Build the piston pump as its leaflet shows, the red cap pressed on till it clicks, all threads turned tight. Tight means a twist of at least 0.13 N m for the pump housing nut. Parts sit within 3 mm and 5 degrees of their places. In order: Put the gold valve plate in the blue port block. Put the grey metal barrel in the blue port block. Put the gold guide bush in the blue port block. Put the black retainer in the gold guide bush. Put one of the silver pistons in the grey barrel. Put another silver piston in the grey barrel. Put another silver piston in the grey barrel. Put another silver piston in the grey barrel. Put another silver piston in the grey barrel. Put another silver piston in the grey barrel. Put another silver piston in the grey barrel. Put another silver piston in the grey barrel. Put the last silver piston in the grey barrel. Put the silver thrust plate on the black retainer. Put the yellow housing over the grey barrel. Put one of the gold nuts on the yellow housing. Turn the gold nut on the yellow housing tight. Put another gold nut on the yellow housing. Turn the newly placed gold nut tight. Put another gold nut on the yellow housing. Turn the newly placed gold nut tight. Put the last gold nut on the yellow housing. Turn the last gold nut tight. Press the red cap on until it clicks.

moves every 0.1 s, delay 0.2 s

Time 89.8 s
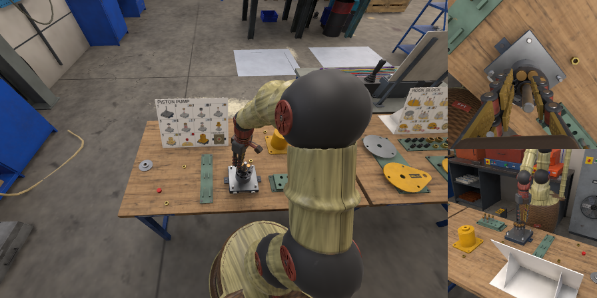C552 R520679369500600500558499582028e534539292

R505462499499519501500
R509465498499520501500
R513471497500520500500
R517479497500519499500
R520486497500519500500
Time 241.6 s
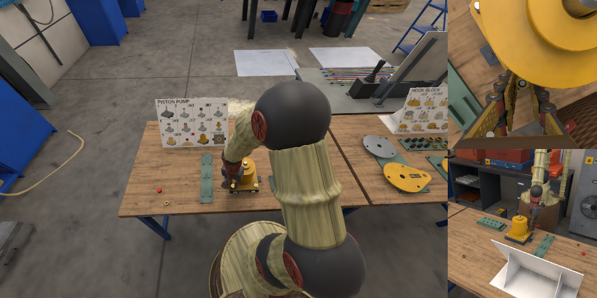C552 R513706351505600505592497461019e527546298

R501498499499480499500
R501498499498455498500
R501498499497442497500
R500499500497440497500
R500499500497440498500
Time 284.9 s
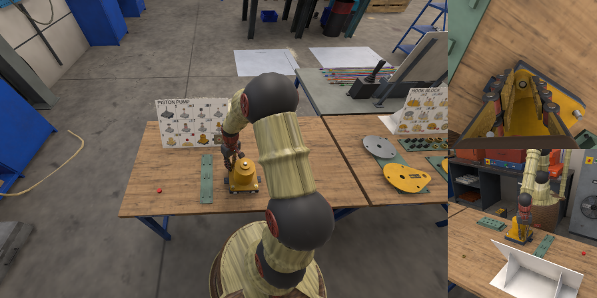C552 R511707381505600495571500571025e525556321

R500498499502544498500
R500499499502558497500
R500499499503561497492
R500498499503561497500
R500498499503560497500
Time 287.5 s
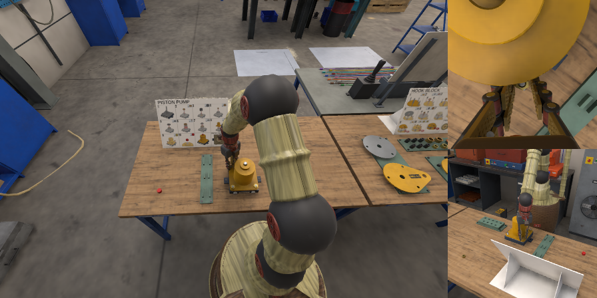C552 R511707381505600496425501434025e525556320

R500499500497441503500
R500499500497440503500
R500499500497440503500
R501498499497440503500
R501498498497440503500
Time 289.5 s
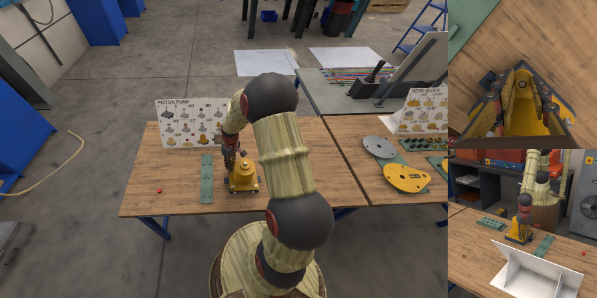C552 R511707381505600495568500573024e525556321

R500499499503560497500
R500499499503560498492
R500499499503561497500
R500499499503561497500
R500499499503560497500
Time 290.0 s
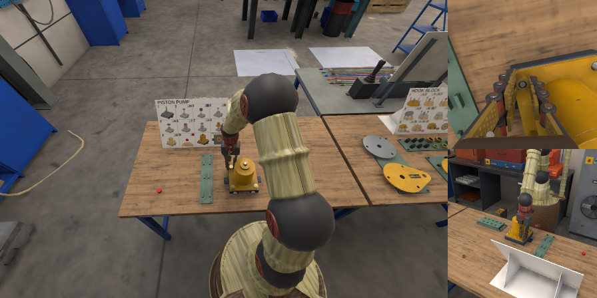C552 R511707381505600495599494491019e525556321

R500499499504560497500
R500499499504560497500
R500499499503560497500
R500499499503560497500
R500499500503561497500
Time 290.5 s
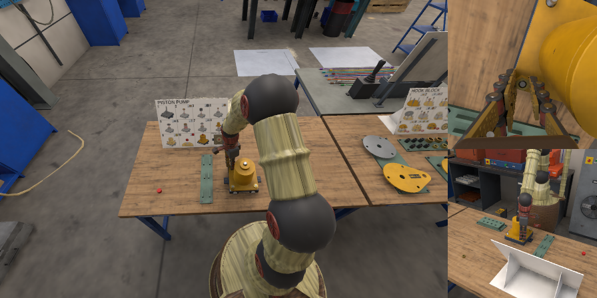C552 R511707381505600496532494405019e525556321

R500498500503561497500
R500498500503557497510
R500498500503537498506
R500499500502512499500
R500499500500480501500
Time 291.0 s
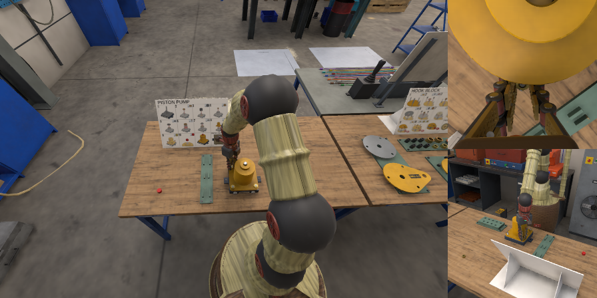C552 R512707381505600495435499424019e525557321

R500499500498456502500
R500499499497442503500
R501498499497439503500
R501498499497439503500
R501498499497440503500
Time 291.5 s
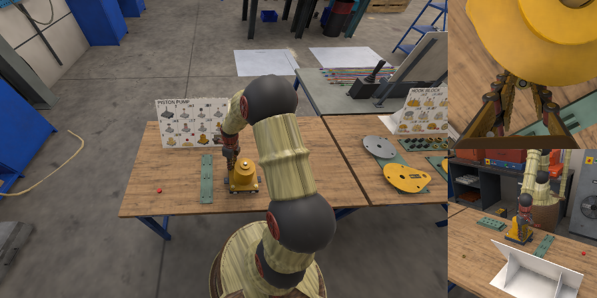C552 R511708381506600495466498406025e525557321

R501499499497440503500
R501499499497440503500
R501499499497440503500
R500498499497440503500
R500498499497440503500
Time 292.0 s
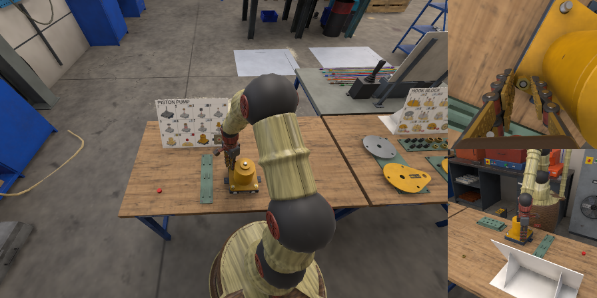C552 R512708381505600496564493424025e525556321

R500499499497440503500
R501499499497440503500
R501499499497439503500
R501498499497439503500
R501498499497443503489
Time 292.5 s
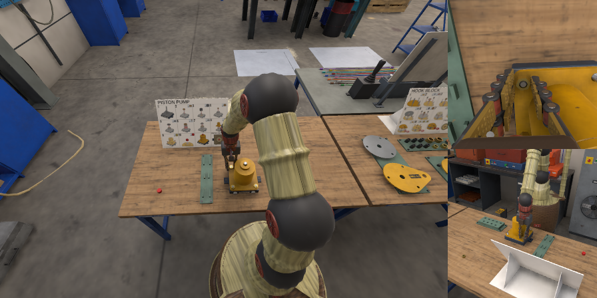C552 R511708381505600495598496517025e525556321

R501498500498463502500
R501498500499484501500
R500498500500497500500
hold
hold
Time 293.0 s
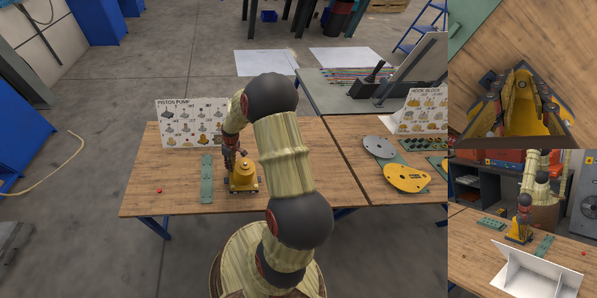C552 R511708381505600495560502580025e525556321

hold
hold
hold
R501499499501523499500
R501499499503546498493
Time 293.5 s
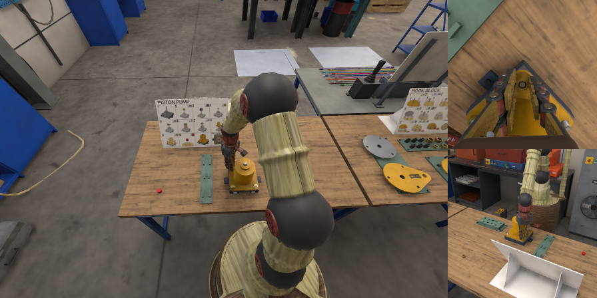C552 R511707381505600495560501580019e525556321

R501499499503559497500
R501499498503560497500
R501499498503561497500
R501498498503561497500
R500498498503560497500
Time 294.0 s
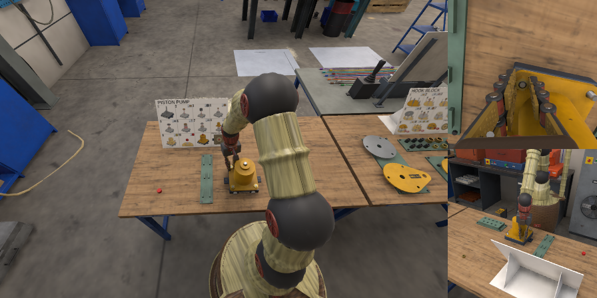C552 R511708381505600495598497522019e525556321

R500498498503560497500
R500498499503560497500
R500499499502560497500
R500499499502560497500
R500499499503560497500
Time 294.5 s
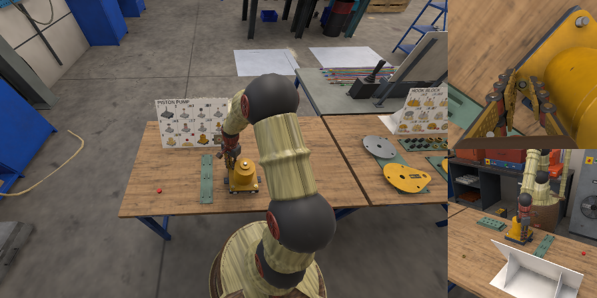C552 R512708381505600496567494426019e525556320

R499499499503561497500
R499499499503561497500
R500499499503560497500
R500499500503556497510
R500498500503538498506
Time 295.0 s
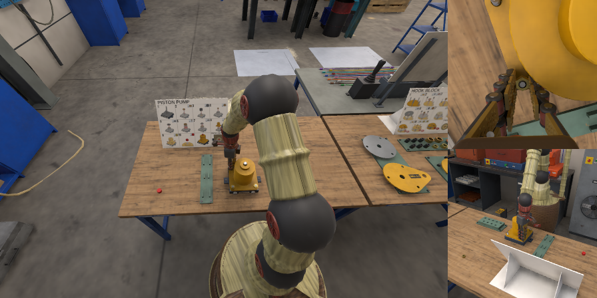C552 R511708381505600495470497405019e525557321

R500498500502513499500
R500498500500480501500
R500499499498455502500
R501499499497442503500
R501498499497440503500
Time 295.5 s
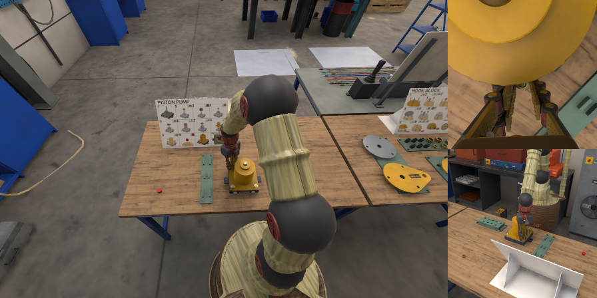C552 R511708381506600496432501426025e525557321

R501498499497440503500
R500499499497440503500
R500499499497440503500
R501498499497440503500
R501498499497439503500
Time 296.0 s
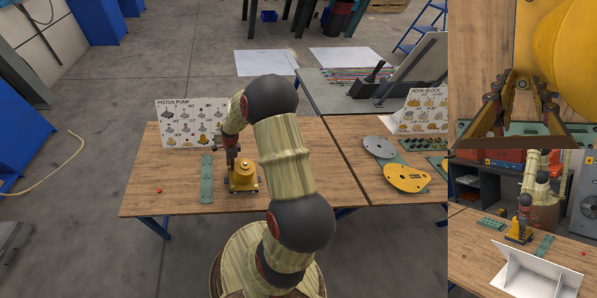C552 R511708381505600496527494404025e525556321

R501499499497439503500
R500499499497440503500
R501499499497440503500
R501498500497440503500
R501499499497440503500
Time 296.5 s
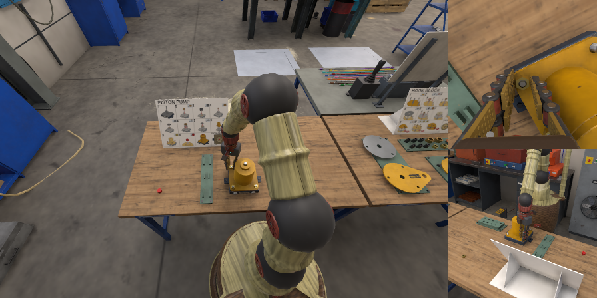C552 R511708381505600495597494476025e525556321

R500498500497440503500
R500498499497443503489
R501498500499462502500
R501499499500487500500
R501498499501520499500
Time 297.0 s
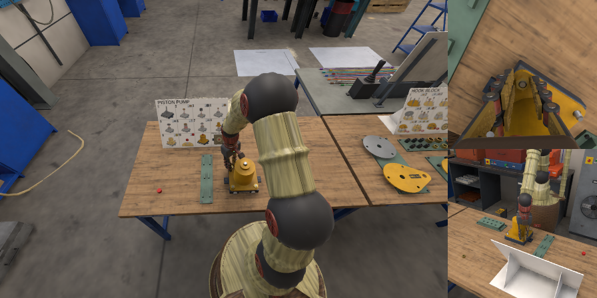C552 R511708381505600495577500564025e525556321

R500498499502545498500
R500498499503558497500
R499498500503560497500
R500498500503561497493
R500499501504561498500
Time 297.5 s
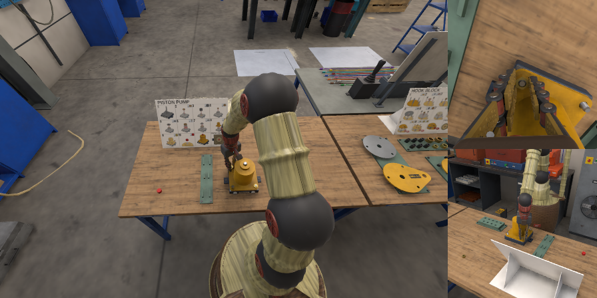C552 R511708381505600495591497542019e525556321

R500499501504560497500
R500499501504560497500
R501498501503560497500
R501498500503561497500
R501498500503560497500
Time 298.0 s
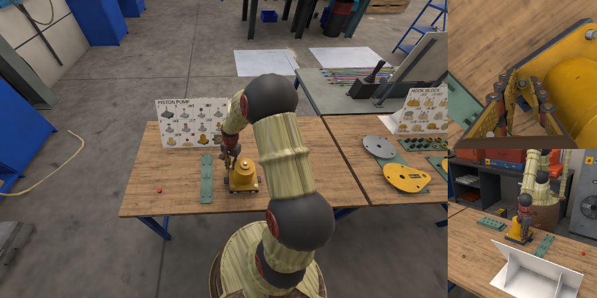C552 R511708381505600495581493442019e525556322

R501498500504560496500
R501498500504560496500
R502498500503561497504
R502498499503561498500
R502498499503557497510
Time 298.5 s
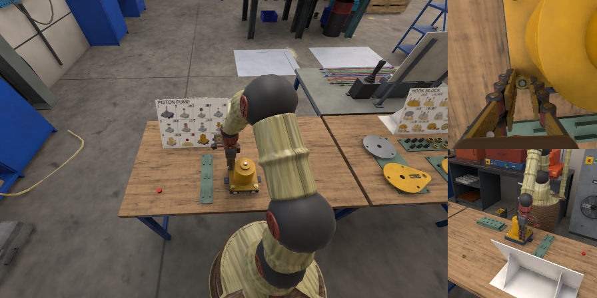C552 R511708381506600496491496401019e525557321

R502498499502537497506
R501498499501516498500
hold
hold
hold
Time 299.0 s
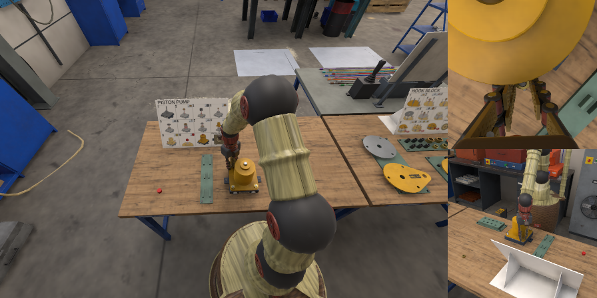C552 R512708381506600495425501434025e525557321

hold
hold
R501499498499479502500
R501499498498458503500
R501498499497446503500
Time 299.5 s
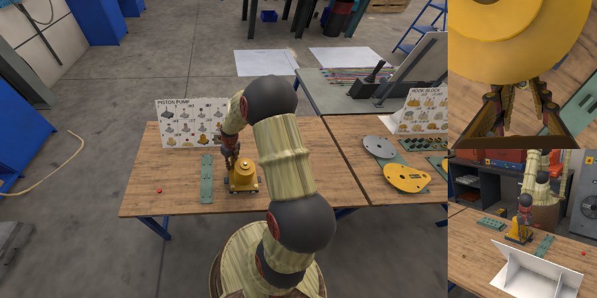C552 R511708381506600495425501434025e525557321

R501498499498445502500
R501498499498444503500
R500499499497444503500
R500498500497445503500
R501499499497445502500
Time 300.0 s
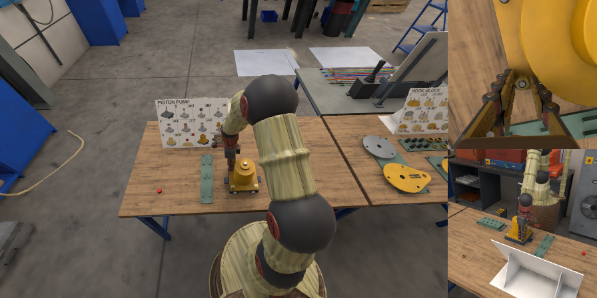C552 R512708380505600496499496400025e525556320

R501499499497445503500
R501499499497445503500
R501498499498445503500
R501498499498445503500
R500499499497445503500
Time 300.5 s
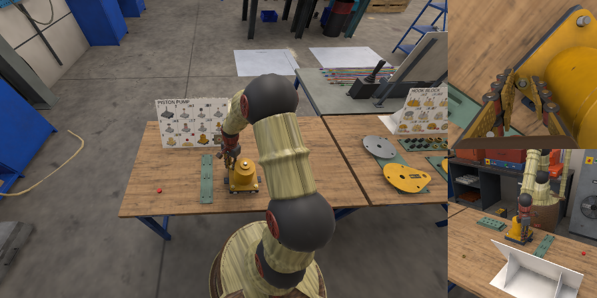C552 R511708381505600495581493442025e525556321

R500499500497445502500
R501499500498445502500
R501498499498445503500
R501498498497445503500
R501498499497448503485
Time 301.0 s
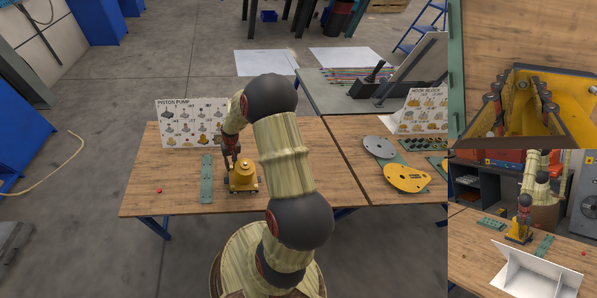C552 R511708381505600495594497533025e525556321

R500498500498465502500
R500498500500485501500
hold
hold
R501499498500500500500
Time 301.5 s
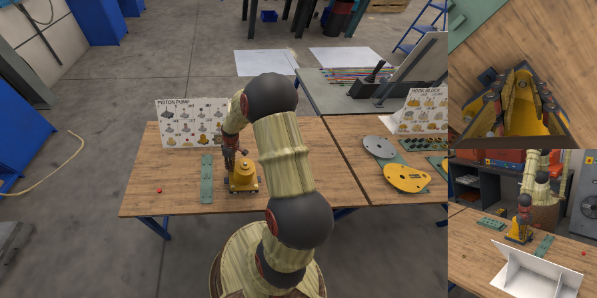C552 R511708381505600495551502586023e525556321

hold
hold
hold
hold
R500499498501523499500
R499499499502545498500
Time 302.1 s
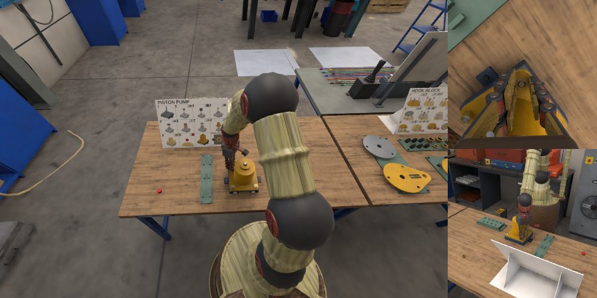C552 R512708381505600495551501586019e525556321

R499499499502557497500
R499499499502558497500
R499499499503558497500
R499499499504559497500
R499499499504559497500
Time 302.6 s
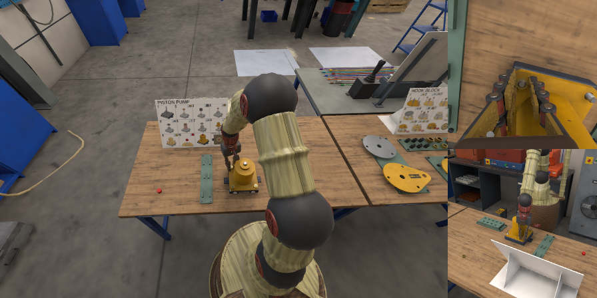C552 R511708381505600494597496526019e525556322

R499499500503559498500
R499499500503558498500
R500499500503558497500
R500499500504558496500
R500499500503559497500
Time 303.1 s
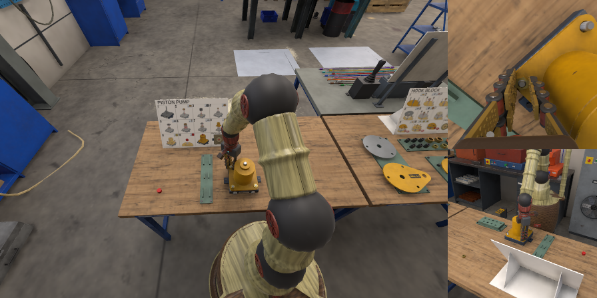C552 R511708381505600495574493433019e525557321

R500498500503559497500
R500498500503557498500
R501498500503546497500
R501498500503534498500
R501498500502527498500
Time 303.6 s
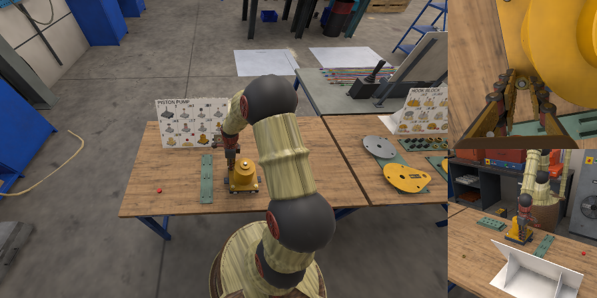C552 R511708381505600495485496401019e525557321

R501498499502526499500
R502498499501526499500
R502498498501525499500
R502498498501526498500
R501498499500494500500
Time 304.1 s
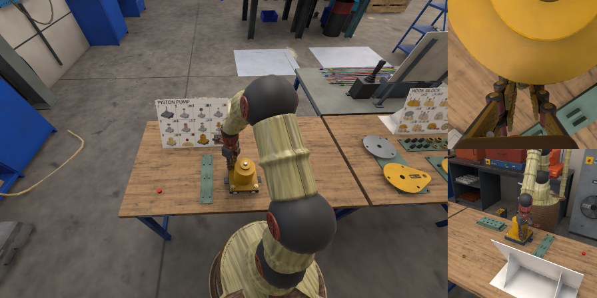C552 R511708381505600496442499419019e525557320

hold
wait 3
R500499499500500500510
R500499499500500500506
hold
hold
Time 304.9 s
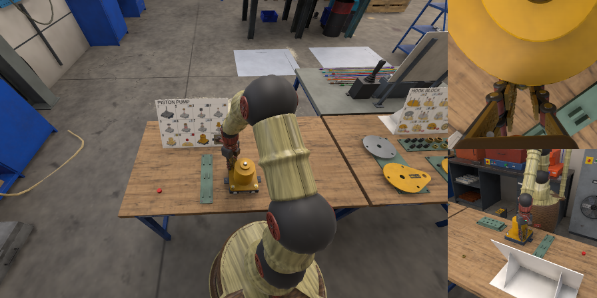C552 R511708381505600496442500419019e525557321

hold
hold
hold
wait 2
R501492500
R500485500
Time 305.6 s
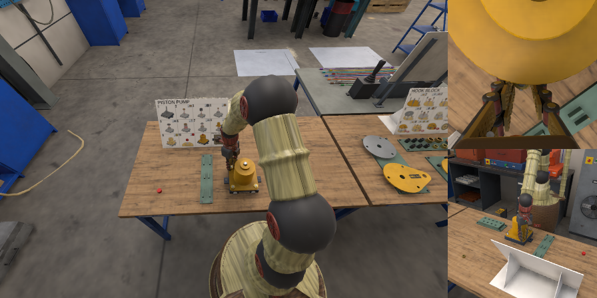C552 R511708381505600496442500418025e525557321

R497479503
R495477504499499501520
R498481508500498501500
R506487511501496501500
R517493519501493501500
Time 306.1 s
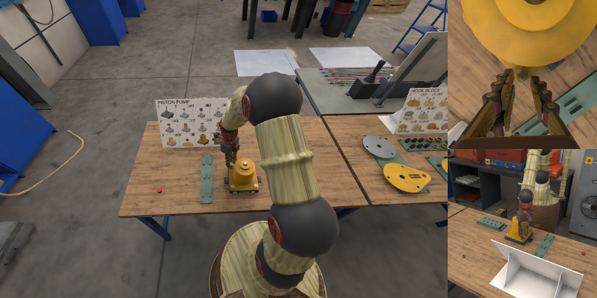C552 R510700382505600495443499418025e525554318

R526495529501489502500
R534499536501487502500
R538502540501486502500
R539503541501486502500
R538503542502486502500
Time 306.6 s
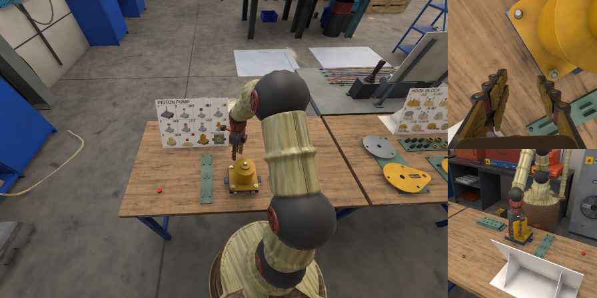C552 R521698395502600497457499410045e530555322

R538503542502486501500
R538504541502486501500
R538503542502486500500
R537504541502486500500
R537503542501486499500
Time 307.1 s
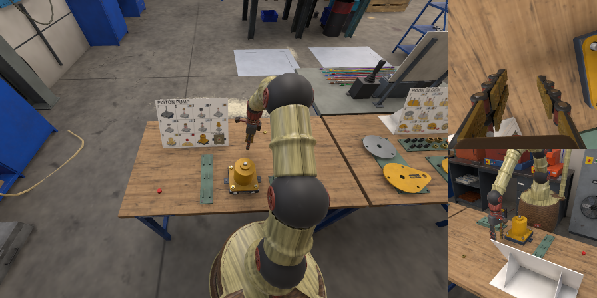C552 R539701417499600499480499402045e539564334

R537504541501486499500
R537503541501486499500
R537504540501486500500
R536503540501487500500
R534503538502487500500
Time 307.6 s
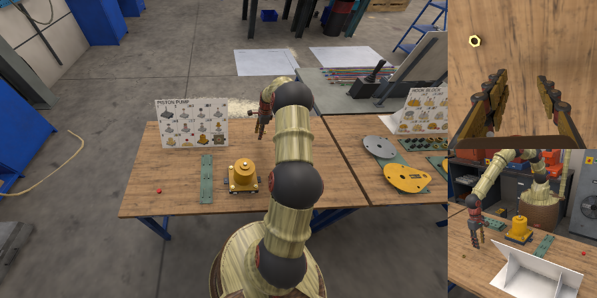C552 R558704437500600499505499400045e549577347

R529502533502489499500
R523502526501491499500
R516500517501494499500
R510499510501496499500
hold
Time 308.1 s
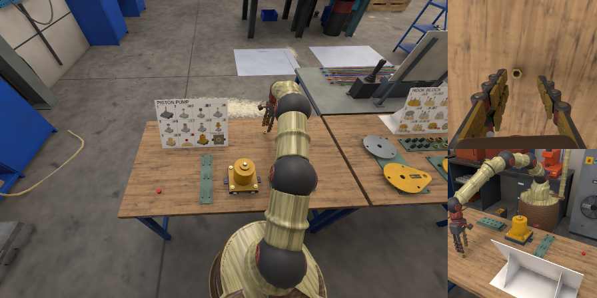C553 R573706454499600499524499403045e557594358

R500498500
hold
hold
hold
hold
hold
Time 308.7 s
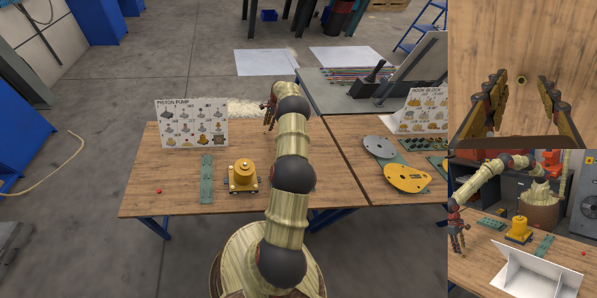C553 R575706456500600500526500403045e558597360

R499497498
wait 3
R498498498500498500488
R498498498500495501500
R496499498501490500500
R496500498501487500500
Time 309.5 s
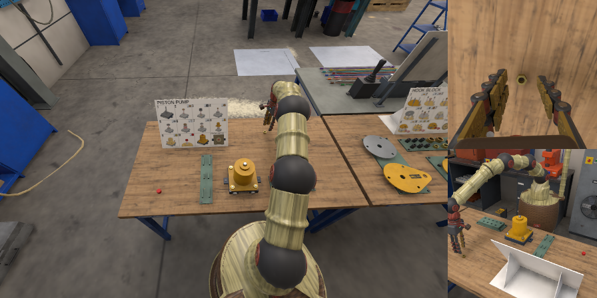C553 R574706456500600500527500404045e558597360

R495500498500484500500
R495500499500482500500
R495503499500481500500
R495506498500483500500
R496511497500486500500
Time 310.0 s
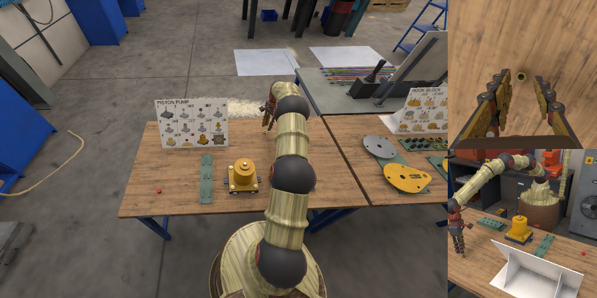C552 R573707456500600500548500412033e557597360

R497516498500490500500
R498518498500494500500
R499516499
R499512498
R499509497501500500479
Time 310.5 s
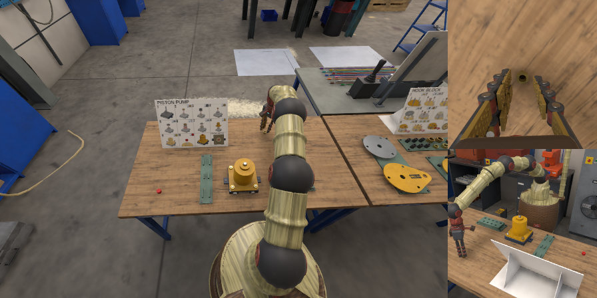C552 R571713456500600499566500425033e557601361

R499503498
hold
R500498499
hold
hold
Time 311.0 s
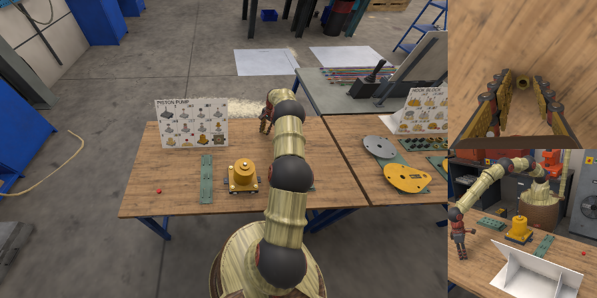C553 R571718456500600500567500425032e557602362

hold
hold
hold
R499493498500500500490
R499488496
R495484488500498500500
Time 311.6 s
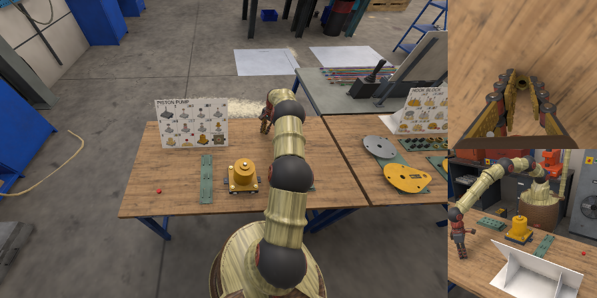C553 R571719456500600500567500425019e557603362

R491484476500496500500
R485484462500494500500
R482484452500493500500
R480485447499493500500
R479486446499493500500
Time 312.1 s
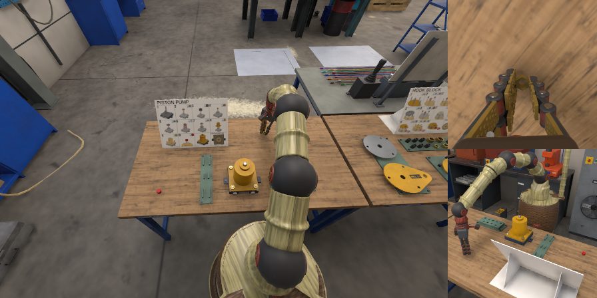C553 R568713448500600501570501429019e555591356

R479488447498493500500
R479489446499493500500
R480488446499493500500
R479488445499493500500
R479488446499492500500
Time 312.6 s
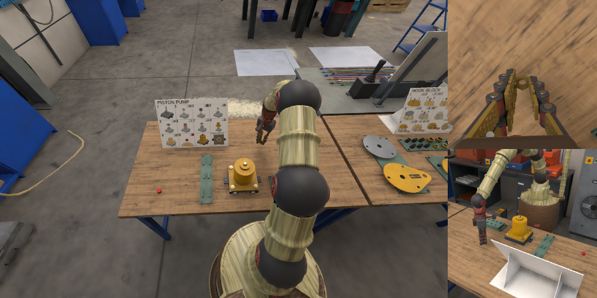C552 R558707422500600501578500438019e549571341

R479489447499493500500
R480489448498493501500
R481490450498493501500
R483493458499493501500
R485498466499493500500
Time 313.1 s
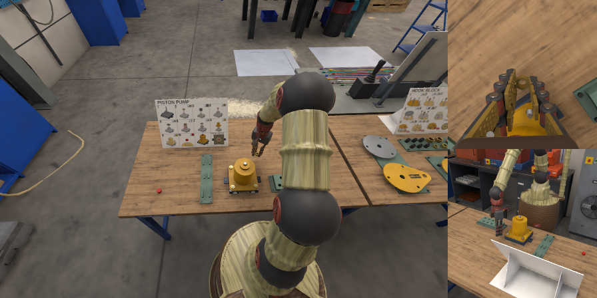C552 R549703399501600501585500447019e544557323

R489503478499494500500
R492505488499496500500
hold
R499500498500499500500
hold
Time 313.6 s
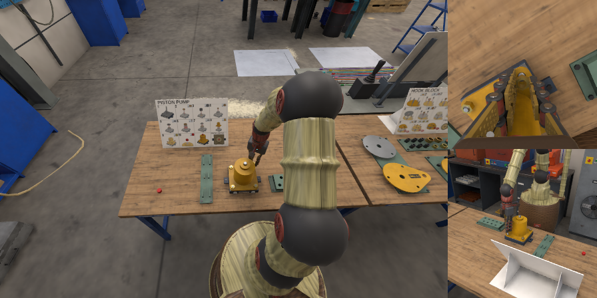C552 R542702382500600500591500458019e541552316

hold
hold
hold
R500499500
R500499500
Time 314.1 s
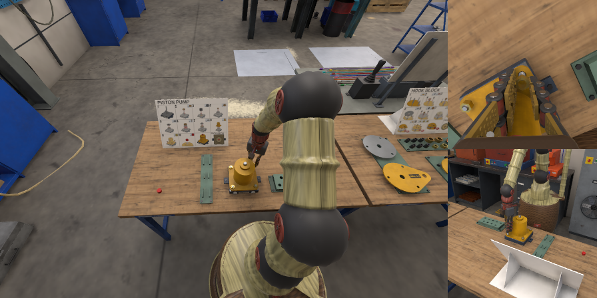C552 R541703382500600500591500458019e541552315

R500499500
hold
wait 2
R500501498
R500504497
R500506497
